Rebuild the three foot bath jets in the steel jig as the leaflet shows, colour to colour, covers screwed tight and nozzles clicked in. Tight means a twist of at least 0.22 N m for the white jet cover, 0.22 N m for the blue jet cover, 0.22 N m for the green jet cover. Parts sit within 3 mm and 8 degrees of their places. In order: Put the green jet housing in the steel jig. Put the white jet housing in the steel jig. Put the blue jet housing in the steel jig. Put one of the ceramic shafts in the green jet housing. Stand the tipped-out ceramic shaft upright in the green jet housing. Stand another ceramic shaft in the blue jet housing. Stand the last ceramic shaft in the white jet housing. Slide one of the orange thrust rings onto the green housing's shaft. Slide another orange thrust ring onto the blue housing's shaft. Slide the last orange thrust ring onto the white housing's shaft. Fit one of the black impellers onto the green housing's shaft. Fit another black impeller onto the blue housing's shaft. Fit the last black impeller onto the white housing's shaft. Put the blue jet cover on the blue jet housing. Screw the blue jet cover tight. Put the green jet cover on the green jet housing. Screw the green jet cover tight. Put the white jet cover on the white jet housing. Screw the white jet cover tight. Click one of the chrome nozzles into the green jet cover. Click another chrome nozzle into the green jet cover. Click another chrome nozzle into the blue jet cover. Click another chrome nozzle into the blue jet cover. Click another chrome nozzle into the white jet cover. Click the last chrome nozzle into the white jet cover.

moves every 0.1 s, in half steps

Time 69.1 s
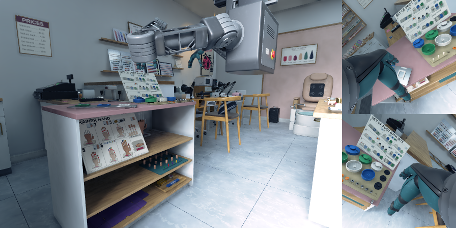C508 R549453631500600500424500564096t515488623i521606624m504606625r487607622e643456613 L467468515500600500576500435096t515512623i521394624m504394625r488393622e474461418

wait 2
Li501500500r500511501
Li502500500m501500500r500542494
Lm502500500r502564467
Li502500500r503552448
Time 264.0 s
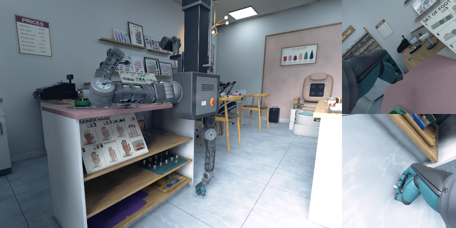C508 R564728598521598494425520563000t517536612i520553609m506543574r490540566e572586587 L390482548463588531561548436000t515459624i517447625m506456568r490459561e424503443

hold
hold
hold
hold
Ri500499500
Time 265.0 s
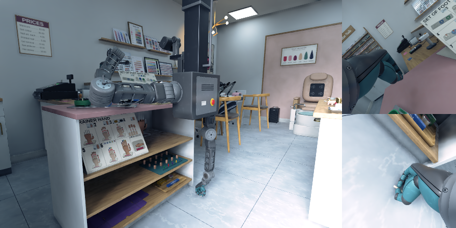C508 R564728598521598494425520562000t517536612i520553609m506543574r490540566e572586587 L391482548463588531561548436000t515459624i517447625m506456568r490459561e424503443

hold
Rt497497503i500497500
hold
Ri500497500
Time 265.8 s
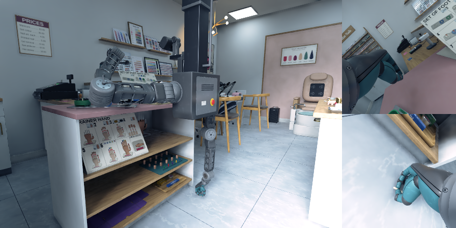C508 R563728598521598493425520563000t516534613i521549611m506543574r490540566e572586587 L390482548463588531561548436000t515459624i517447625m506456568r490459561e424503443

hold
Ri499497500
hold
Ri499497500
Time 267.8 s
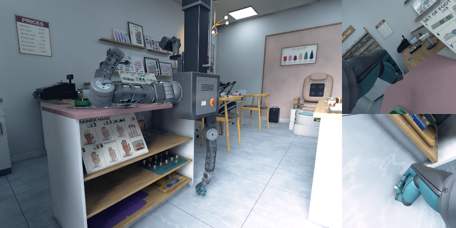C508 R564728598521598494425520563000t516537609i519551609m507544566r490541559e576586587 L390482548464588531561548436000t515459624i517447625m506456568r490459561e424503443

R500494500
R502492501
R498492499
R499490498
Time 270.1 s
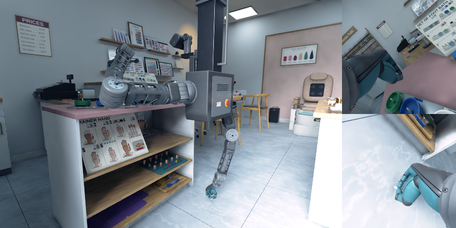C508 R585723580521598494425520563000t516537609i519551609m507545564r490542558e610584572 L411482530464588531561548436000t515459624i517447625m506456568r490459561e442503428

B447500499
B455500500
B467500500
B481500500
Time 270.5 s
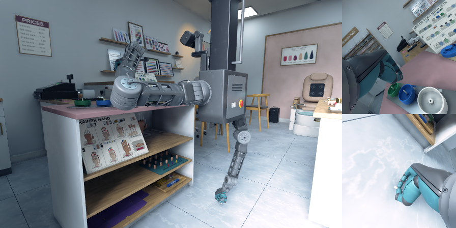C508 R599723568521598494425520563000t516537609i519551609m507545564r490542558e625584559 L424482519464588531561548436000t515459624i517447625m506456568r490459561e457503415

hold
hold
hold
hold
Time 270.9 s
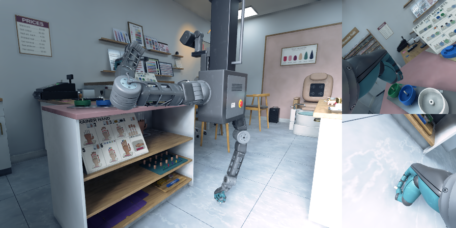C508 R597723570520598495425519563000t516537609i519551609m507545564r490542558e626584558 L424481520463588531560548436000t515459624i517447625m506456568r490459561e458503414

hold
hold
hold
hold
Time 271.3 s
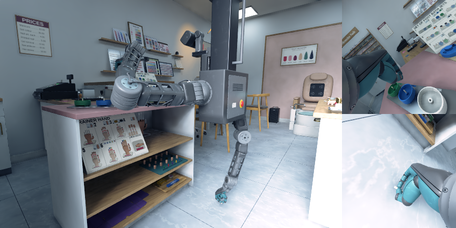C508 R599723568521598494425520563000t516537609i519551609m507545564r490542558e626584558 L425482519464588531561548436000t515459624i517447625m506456568r490459561e458503414

hold
R500500500
R503498497 L502500499
R502492499e500492500 L500492500e500492500
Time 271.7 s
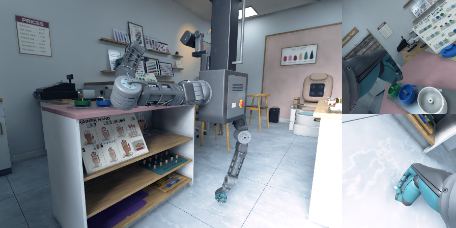C508 R598723568521598494425520563000t516537609i519551609m507545564r490542558e627584557 L425482519464588531561548436000t515459624i517447625m506456568r490459561e458503414

R500484500e498482501 L500482500e500482500
R498474501e498474501 L500474500e501472498
R498464501e500464500 L500466500e500466500
R502456499e505458497 L500458500t500496499i500504499e499460502
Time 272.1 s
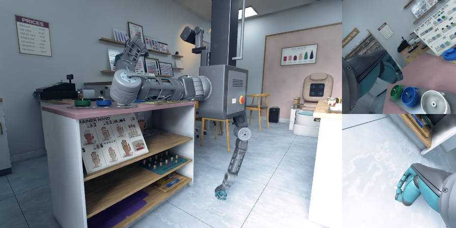C508 R598716569521598494425520563000t516537609i519551609m507545564r490542558e627578558 L425475519463588531561548436000t515459624i517447625m506456568r490459561e458498414

R502450499e516452494 L500450500e496458505
R500450500e519454493 L500450500e496458507
R499454502e509458497 L500456500t501496499i501503499e497460503
R500458500e500458500 L498460499e500460500
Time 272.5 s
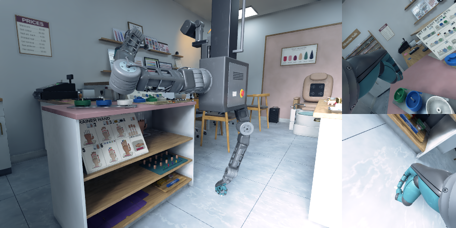C508 R598706569521598494425520563000t516537609i519551609m507545564r490542558e630568556 L425464519464588531561548436000t515459624i517447625m506456568r490459561e457489415

R500456500e502456499 L500456500e499458502
R498458499e498458501 L500458500e501456498
R500460500e498460501 L500460500e501456498
R499458502e502458499 L500458500e500460500
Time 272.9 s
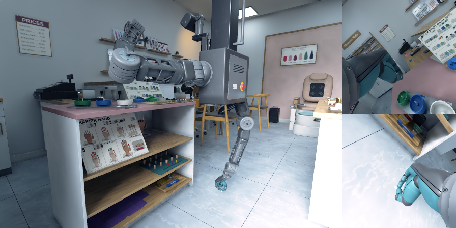C508 R598697569521598494425520563000t516537609i519551609m507545564r490542558e630559557 L425455519463588531561548436000t515459624i517447625m506456568r490459561e457479415

R500460500e501460498 L500460500e500460500
R500462500e498460501 L500464500e501460498
R500460500e502460501 L500460500e500460500
R500460500e502460501 L500458500e499460502
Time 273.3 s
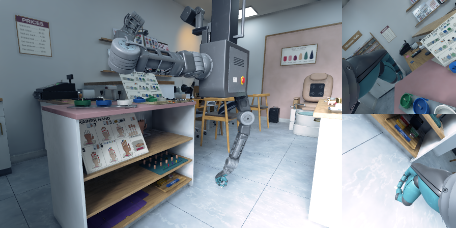C508 R598688568521598494425520563000t516537609i519551609m507545564r490542558e630550556 L424446519463588531561548436000t515459624i517447625m506456568r490459561e457471415

R500462500e498460501 L500462500t500497499e500460500
R500460500e498460499 L500462500i500502499e500460500
R500458500e501458498 L500458500e500460500
R500458500e500458500 L500458500e500458500
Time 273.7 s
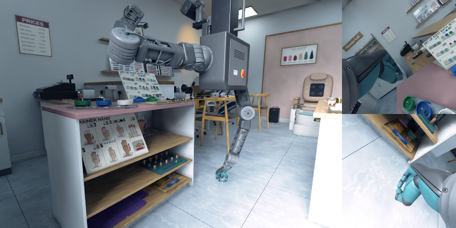C508 R598679569521598494425520563000t516537609i519551609m507545564r490542558e630541556 L425437519463588531561548436000t515459624i517447625m506456568r490459561e457462415

R500460500e497460503 L500460500e501458498
R500460500e498460501 L500460500t501497499e501458498
R500460500e500460500 L500460500e500458500
R501458498e502460499 L500460500e500460500
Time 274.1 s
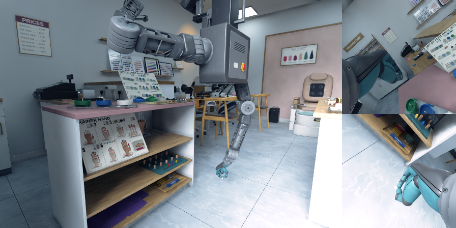C508 R598670569521598494425520563000t516537609i519551609m507545564r490542558e630532556 L425428519464588531561548436000t515459624i517447625m506456568r490459561e457453415

R500458500e502458499 L500458500e500460500
R502460501e498460501 L500460500e500460500
R500466500e486462504 L500466500e504458495
R499474502e472468508 L500474500e507460490
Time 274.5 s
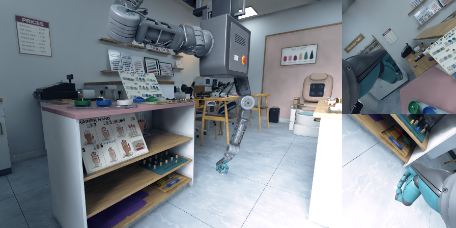C508 R599662569521598494425520563000t516537609i519551609m507545564r490542558e629523557 L425420519464588531561548436000t515459624i517447625m506456568r490459561e458444415

R498484499e481480507 L500482500e506472493
R498492499e495492503
Re502500499
L500498500
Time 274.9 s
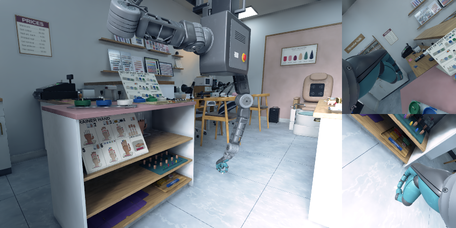C508 R598660569521598494425520563000t516537609i519551609m507545564r490542558e626521558 L425419519464588531561548436000t515459624i517447625m506456568r490459561e458440413

hold
hold
R491494503497500503500
R483486509492498506500
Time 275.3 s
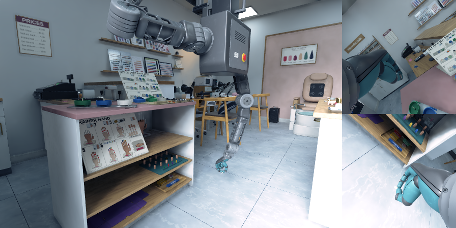C508 R597659569519598493424520562000t516537609i519551609m507545564r490542558e627520558 L424419519464588531561548436000t515459624i517447625m506456568r490459561e458440413

R475478515486496511500
R465470519483496514500
R454460522478496516500
R446452526474494517500
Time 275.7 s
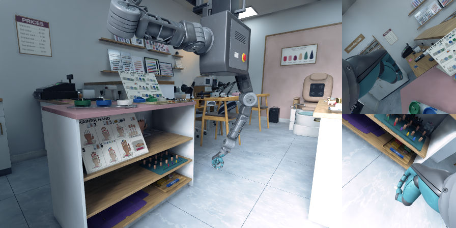C508 R588652572509597479420520557000t516537609i519551609m507545564r490542558e634518562 L424419519464588531561548436000t515459624i517447625m506456568r490459561e458440413

R444448527474494517500e527478571
R446444526475494515500e519476589
R446436526473492515500e512468600
R444424519469490514500e506460606
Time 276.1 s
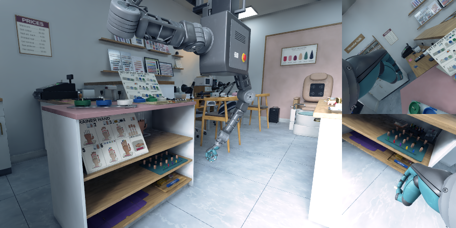C508 R576639577500592461415521548000t516537609i519551609m507545564r490542558e639512580 L424419519464588531561548436000t515459624i517447625m506456568r490459561e458440414

R445412515468490509500e499450613
R454406513470488503500e490442608
R462404509473488500500e483436604 Li500503499
R466400502476488497500e480432594
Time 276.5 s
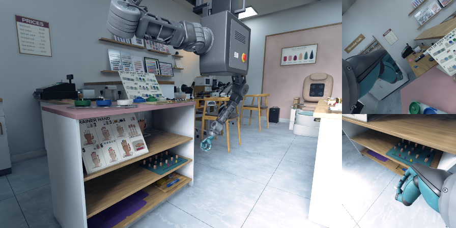C508 R567619578502582442411528535000t516537609i519551609m507545564r490542558e637500604 L424419519463588531561548436000t515459624i516447625m506456568r490459561e458440414

R471400498477486493500e480432582
R476400495480486490500
R481398494481488488500
R484398491483488487500
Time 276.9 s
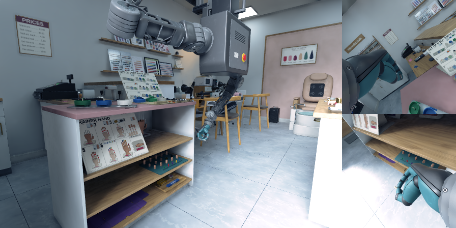C508 R563596577515572432411539522000t516537609i519552609m507545564r490542558e633485619 L424419519463588531561548436000t515459624i516447625m506456568r490459561e458440414

R485398487485486487500
R485398487488488486500
R487398488490488484500
R489398488492488485500
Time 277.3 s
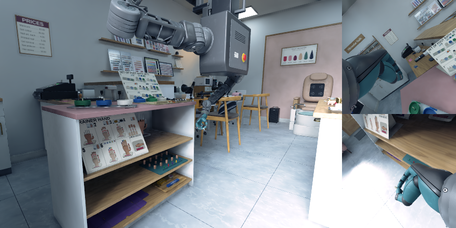C508 R561573574529564429414550510000t516537609i519552609m507545564r490542558e635474625 L424419519464588531561548436000t515459624i516447625m506456568r490459561e458440414

R489398486494488484500
R490398484495490482500
R488398486497492482500
R487398488499492483500
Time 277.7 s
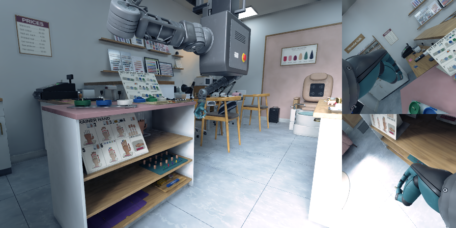C508 R559551571541558430421561504000t516537609i519552609m507545564r490542558e636466627 L424419519464588531561548436000t515459624i516447625m506456568r490459561e458440414

R486398490501492484500
R483398488503494484500
R480398490507496485500
R478398491510496486500
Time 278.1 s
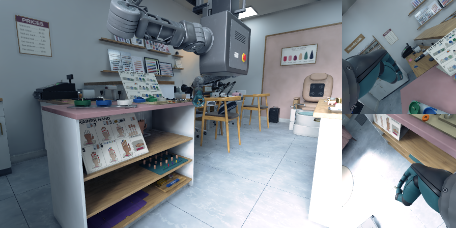C508 R556531570550556434427568503000t516537609i519552609m507545564r490542558e634462630 L424419519463588531561548436000t515459624i516447625m506456568r490459561e458440414

R470400495516500488500e459482519
R465400500520504489500
R457404506523506492500
R451412510528508496500
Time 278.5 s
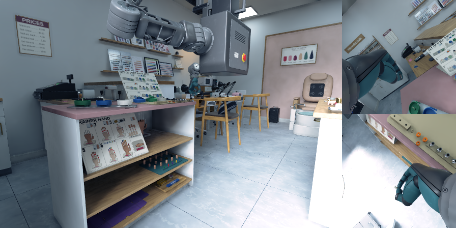C508 R548507571552563443433572518000t516537609i519552609m507545564r490542558e624458634 L424419519463588531561548436000t515459624i516447625m506456568r490459561e458440414

R448424514531512501500
R445438517532514505500
R446454519531516507500e436468510
R446464519531516509500e439464507
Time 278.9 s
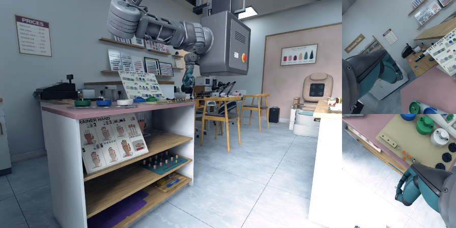C508 R536495575544578455434562542000t516537609i519552609m507545564r490542558e609453637 L424419519463588531561548436000t515459624i516447625m506456568r490459561e458440414

R447470522530516511500
R447476522530516511500
R449482522529516513500
R447486524529516513500
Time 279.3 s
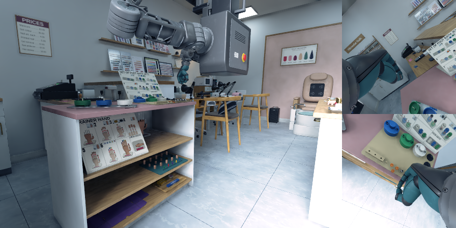C508 R524491581531590469435544563000t516537609i519552609m507545564r490542558e597448637 L424419519463588531561548436000t515459624i516447625m506456568r490459561e458440414

R446492526531516514500
R446496528531516516500
R443502531528516517500
R442508535528516517500e455490489
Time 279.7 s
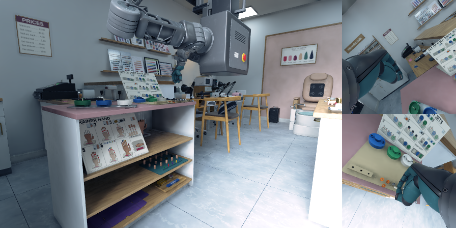C508 R511491588518598487441521578000t516537609i519552609m507545564r490542558e587446636 L424419519463588531561548436000t515459624i516447625m506456568r490459561e458440414

R438518540529516515500e457494489
R432530546527514514500e458502487
R436544547519512512500
R446554548512506508500
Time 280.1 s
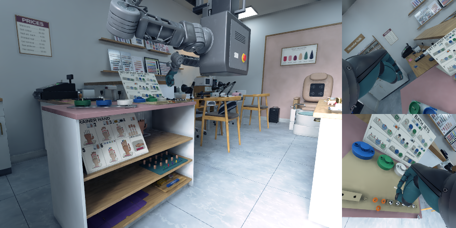C508 R496498599508600503448502585000t516537609i519552609m507545564r490542558e578446633 L424419519463588531561548436000t515459624i516447625m506456568r490459561e458440414

R456556547505502504500
R466556542
R475550534498498499500
R482542526496498499500
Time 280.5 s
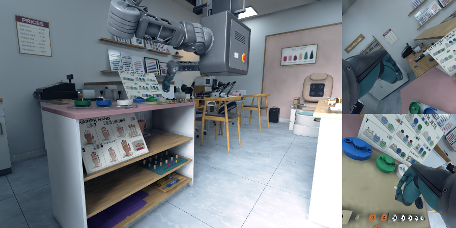C508 R489510607508600503447502585000t516537609i519552609m507545564r490542558e576451632 L424419519463588531561548436000t515459624i516447625m506456568r490459561e458440414

R485532521496498499500
R489524516
R493514508
hold
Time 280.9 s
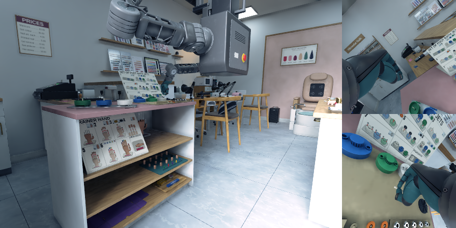C508 R487514610509600502447503585000t516537609i519552609m507545564r490542558e576454632 L424419519463588531561548436000t515459624i516447625m506456568r490459561e458440414

R500502500
hold
hold
R500502500
R500510500
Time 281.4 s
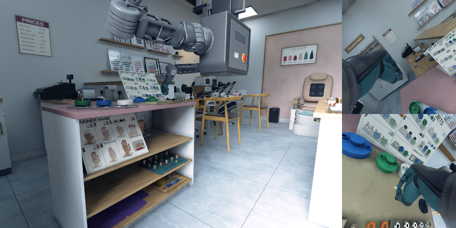C508 R487515610509600502447503585000t516537609i519552609m507545564r490542558e576454632 L424419519464588531561548436000t515459624i516447625m506456568r490459561e458440414

R500522500
R500536500
R500544500
R502542501
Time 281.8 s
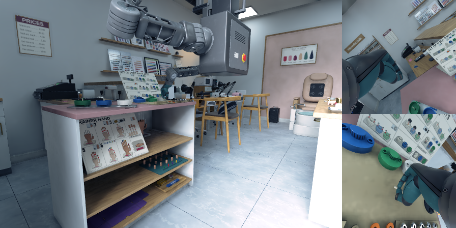C508 R487523610509600502447503585000t516537609i519552609m507545564r490542558e576458631 L424419519464588531561548436000t515459624i516447625m506456568r490459561e458440414

R500534500
R500524500
R500516500
hold
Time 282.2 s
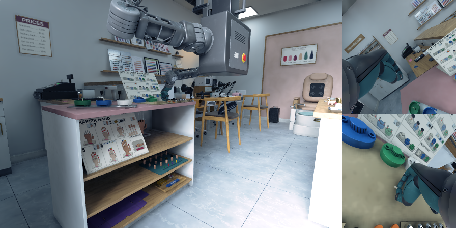C508 R487527610509600502447503585000t516537609i519552609m507545564r490542558e576460630 L424419519464588531561548436000t515459624i516447625m506456568r490459561e458440414

hold
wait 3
Rt500504498i501495497
Rt500501500i500499500
Rt500498500i500502500
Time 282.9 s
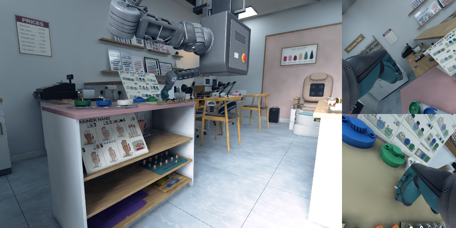C508 R487527610508600502447503585000t516536609i519552609m507545564r490542558e576460630 L424419519464588531561548436000t515459624i516447625m506456568r490459561e458440414

Rt500495500i499505500
Rt501490498i499512499m500500502r500499502
R500502500t502488498i499512499m500498504r500499505
Ri499508499m500499507r500499506
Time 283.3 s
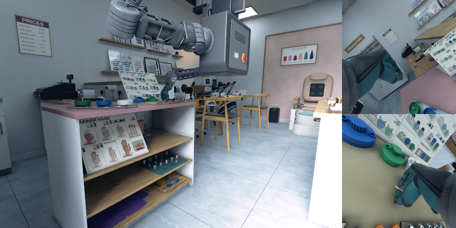C508 R487527610509600502447503585010t516528608i518562608m507544566r490541560e576461630 L424419519464588531561548436000t515459624i516447625m506456568r490459561e458440414

Rt501500499m500499507r500499505
R500494500t500504500m500501506r500499503
R500486500r500500502
R500472500
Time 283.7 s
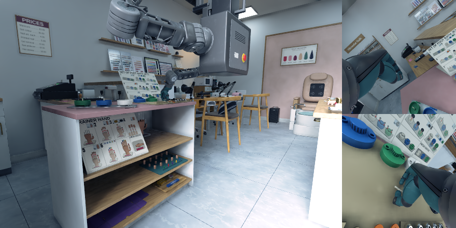C508 R487526610509600502447503585011t517528607i517565608m507544573r490540565e576460631 L424419519464588531561548436000t515459624i516447625m506456568r490459561e458440414

R501458502r500500501
R504442507500498500500
R511430514e519460514
R522422525498496499500
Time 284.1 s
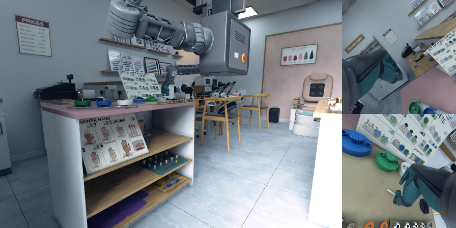C508 R488514611508600502446503584010t517529607i517565608m507544574r490540566e579454632 L424419519464588531561548436000t515459624i516447625m506456568r490459561e458440414

R531416536498494501500
R537418544499492502500
R541420550499490502500
R544424555499488504500
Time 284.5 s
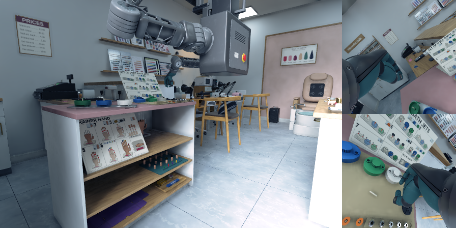C508 R496496620507600502441503581011t517529607i517565608m507544574r490540566e592447637 L424419519464588531561548436000t515459624i516447625m506456568r490459561e458440414

R545426558499488504500e581468510
R546426556499488504500e579466503
R546426556497486503500e573478499
R546428556497486503500e573482495
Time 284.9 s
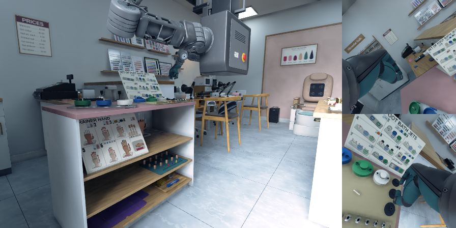C508 R506480633504600501433502574011t517529607i517565608m507544574r490540566e609441638 L424419519464588531561548436000t515459624i516447625m506456568r490459561e458440413

R545430558499488504500
R544430555499490502500
R539436549499492502500
R535444544499492502500
